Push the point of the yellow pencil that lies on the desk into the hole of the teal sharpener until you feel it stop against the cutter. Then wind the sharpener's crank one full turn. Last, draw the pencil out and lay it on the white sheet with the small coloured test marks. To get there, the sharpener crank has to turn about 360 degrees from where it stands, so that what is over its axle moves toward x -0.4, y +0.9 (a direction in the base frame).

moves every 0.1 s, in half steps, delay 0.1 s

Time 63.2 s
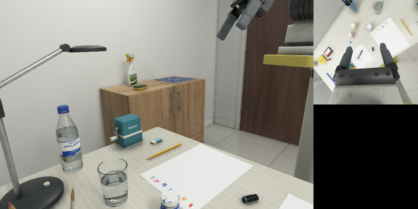C516 R535496354446580476485518597068

hold
R497506504502500500500
R493516511504498498495
R485532522507498493500
R476550535511498491495
R468568549510504487500
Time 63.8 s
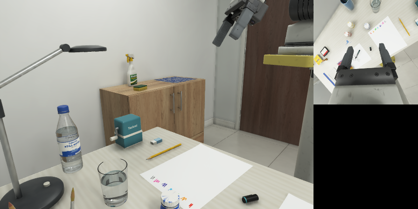C516 R533501357448583479484515598059

R461582558506510481495
R460588562497516480500
R459586560491518481496
R464574551490516483500
R473556540491512489500
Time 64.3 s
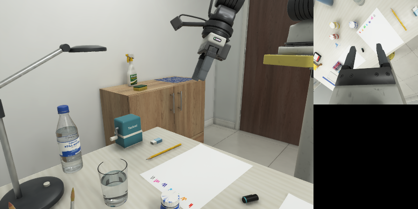C516 R522523372462591483498517599050

R478542531491510493500
R479540527491510495495
R472552536493508495500
R464568547493504495496
R461578554496494499500
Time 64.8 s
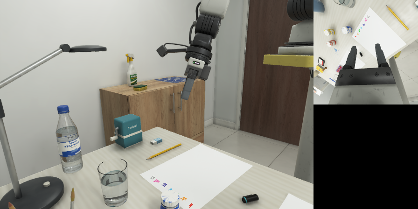C516 R515537382466592479508524597041

R459580556499484504496
R462570549503476508500
R469558540506470511500
R476544529508466513500
R483534522510466513496
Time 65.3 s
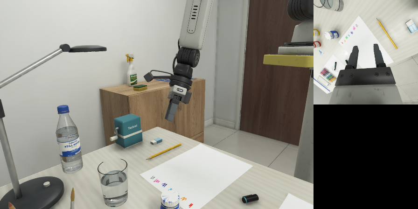C516 R506556394466590474487523596037

R484536520510466513500
R481550525510468515497
R479562525510468515500
R481570525510468515500
R484564520510470513500
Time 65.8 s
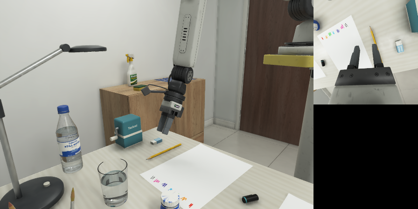C516 R501569401463588471456511589030

R488554516510472513497
R491540509507478511500
R497528506505484507500
R499514504502490504500
R498506500502496502500
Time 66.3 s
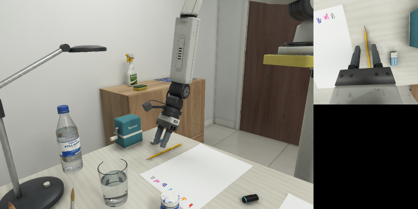C516 R498581404461587468438501578027

hold
hold
hold
R500500502500500500495
R500504502
R500510500
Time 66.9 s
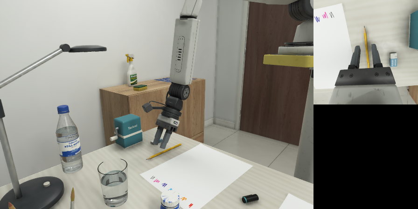C516 R498581404461587469437500578026

R502512498
R502510498
R500510500
R500510500
R500510500
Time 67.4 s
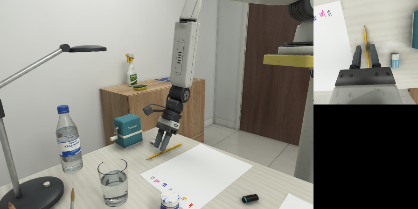C516 R498584404461587469437500578022

R500510500
R500510500
R500510500
R500510500
R500510500
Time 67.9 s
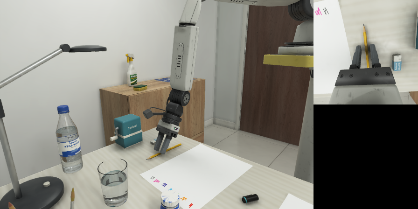C516 R498587404461587469437500578022

R500510500
R500510500
R500500500
hold
hold
hold
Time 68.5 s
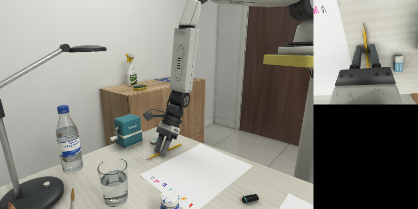C516 R498588404461587469437500578022

hold
hold
R500500500500500500478
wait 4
R501494504
R501486508
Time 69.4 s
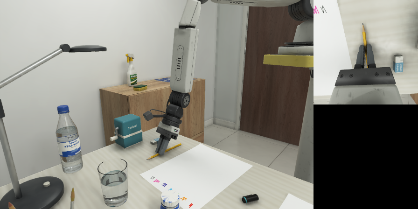C516 R498588404461587469437500578006

R503474520
R502462534500498500500
R505460556
R506462576500496500500
R507466588500496500500
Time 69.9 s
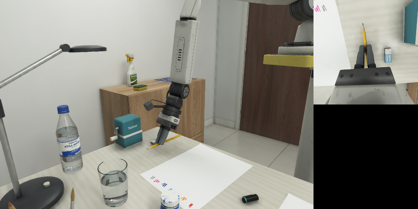C516 R499581411461587468436500577006

R508468592500496500500
R498472593500496500500
R482476591500496500500
R466484579500496500500
R456490564500496500500
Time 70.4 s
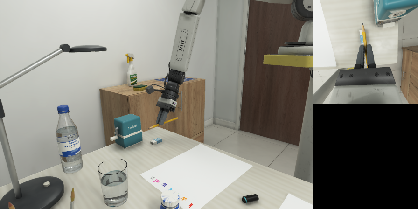C516 R498572436462586467434500575006

R460496546
R468498530500498500500
R480498517
R491500507
hold
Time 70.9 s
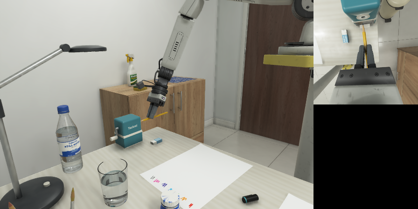C516 R489571447463586466432500573006

hold
hold
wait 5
R498498500
R496498497
R493498493
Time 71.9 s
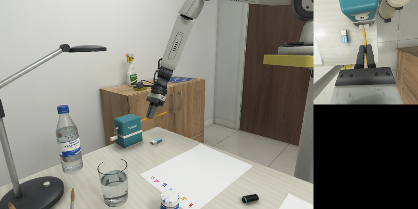C516 R489571447463586466432500573006

R493500491
R493500491
R493500493
R491500493
R491500491
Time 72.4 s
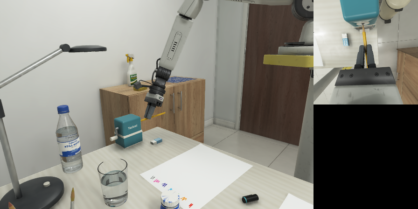C516 R487571445463586466432500573006

R493500491
R493500493
R491500493
R491500491500500500500
R491500491
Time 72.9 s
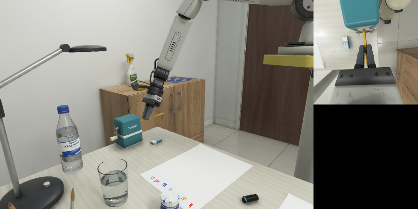C516 R485571443463587466432500573006

R489500489
R489500489
R489500489
R491500489
R491500491
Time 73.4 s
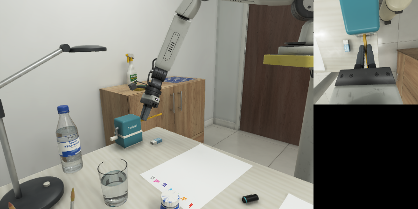C516 R482571441463587466432500574006

R491500491
R491500491
R491500493
R500500500500500500500
hold
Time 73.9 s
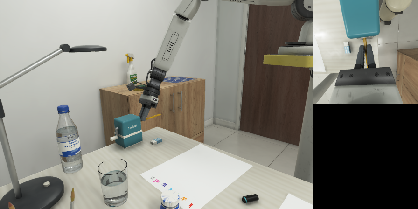C516 R481571440464587466432500573006

hold
hold
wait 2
R498500498498500500504
R498500496
hold
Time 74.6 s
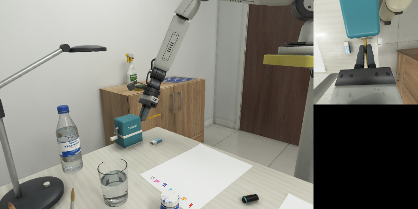C516 R481571440463587466432500574006

R496498497500500502516
hold
R500498500
R502490502
R504480499500502498500
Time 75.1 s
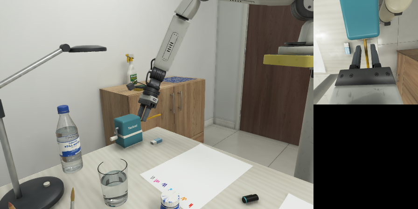C516 R481570440463586466432500574022

R507470493496510499500
R510464485490522499500
R513470478484540498500
R514478472479556497500
R516484468477562495500
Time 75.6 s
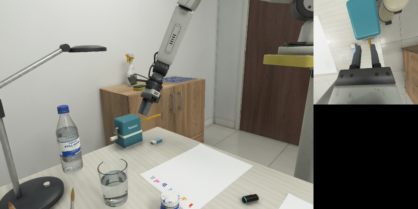C516 R483563437458584467446506584022

R515486464479562493500
R511488462481562492500
R505492463483560492500
R499496464485558494500
R491500465485558496500
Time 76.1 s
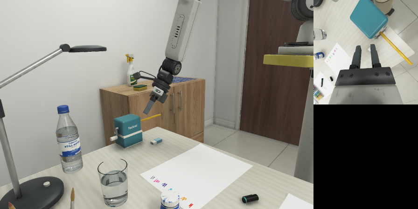C516 R486560427447582479500525597022

R484502468484558498500
R480504470482558500503
R476506469482556502500
R472508467482556504500
R470508468483556508500
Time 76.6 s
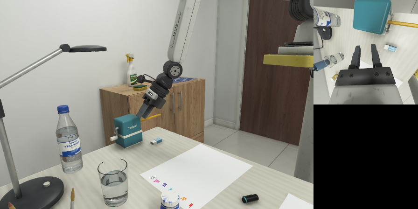C516 R482560418442581496548539579025

R470510470483554510500
R470508470483554512500
R472508471484556514500
R474508473486556516500
R475510479488558518500
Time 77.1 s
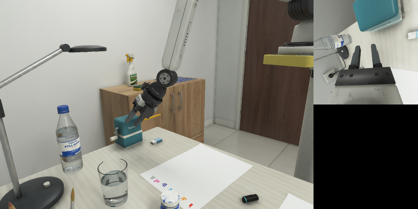C516 R474562410437576515574555539025

R472512487488560520500
R469516494489562522500
R468522504491568523500
R472526514491572523500
R476526517487574522500
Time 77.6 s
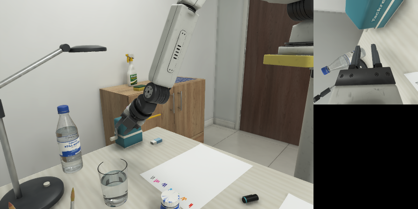C516 R466566407439567543570570490025

R478526519486570520500
R475534527490548515500
R472540536495524507500
R474536536498508502500
R480530531500500502496
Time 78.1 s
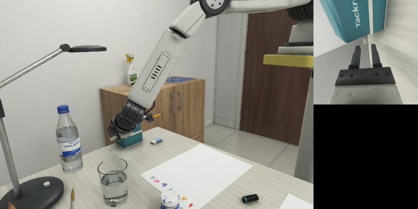C516 R459575413457564564544577453025

R485524524
R488516518500500500494
R493508509
R498504502500500500494
R498500500
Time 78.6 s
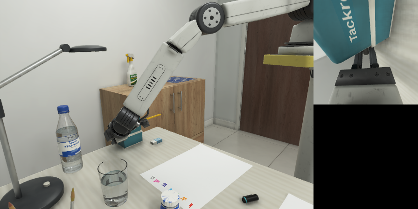C516 R455581419457564564544577453016

hold
R495500505
R489500511498500500495
R482496518
R477490523
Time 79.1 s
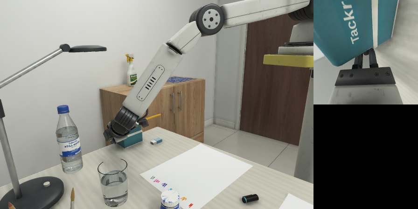C516 R454581420457564564544577453014

R477482523
R479476521500500500504
R482470518
R486466514
R493466507
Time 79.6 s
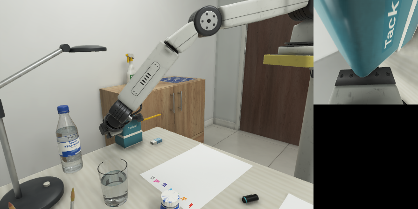C516 R450577425458564564544577453014

R498464500
R507464491
R514466484
R519470477
R523476473
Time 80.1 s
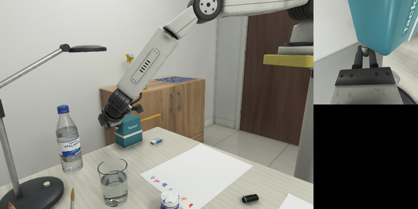C516 R451568424457563565544577453014

R524482471
R526490470
R526498470
R526504470
R525514473
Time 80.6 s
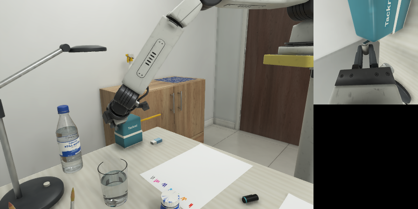C516 R457565418457563565543577453014

R521522475
R518530480
R512536484
R507542491
R502544498
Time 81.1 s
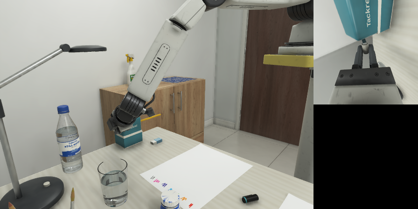C516 R461569413457563565543577454014

R497544504
R489542511
R484538518
R479532523
R475524527
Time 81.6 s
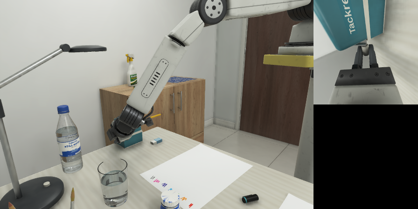C516 R459579415458564565544577453014

R474516530
R477508527
R481502523
hold
hold
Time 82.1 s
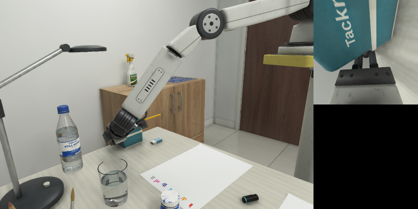C516 R454582420458564564544577453014

R497496504
hold
hold
hold
R500500500
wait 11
R500500500500500500518
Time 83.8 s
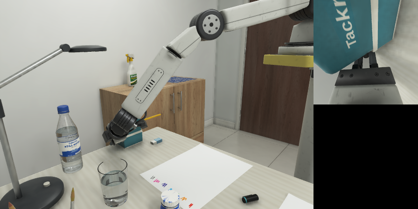C516 R453582421458564564544577453013

hold
hold
hold
hold
R503494496
R507486491
